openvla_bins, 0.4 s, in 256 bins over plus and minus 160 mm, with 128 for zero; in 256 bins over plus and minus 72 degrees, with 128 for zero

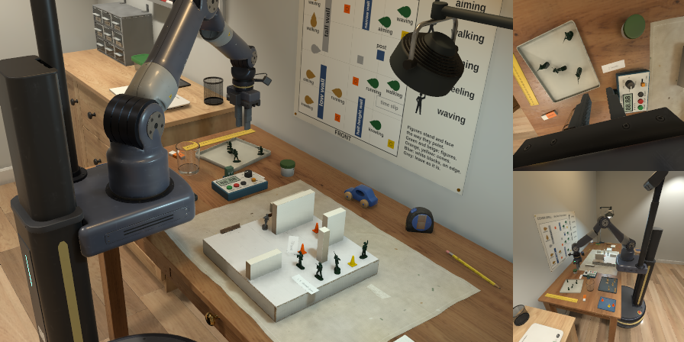R -43 -151 1829, -1 90 44, 69 33 -65, 29. Base. Camera 861, 2 -89 -45

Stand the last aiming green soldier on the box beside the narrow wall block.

110 137 175 128 119 123 68 128 128 128
